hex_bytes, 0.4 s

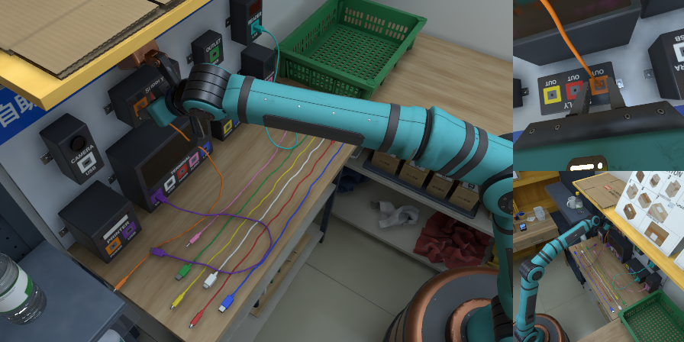R -233 608 668, -67 59 45, -56 0 -83, 30. Camera 906, 0 78 63, 100 0 0

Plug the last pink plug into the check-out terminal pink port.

7EA80874A7FF8007FFBB1
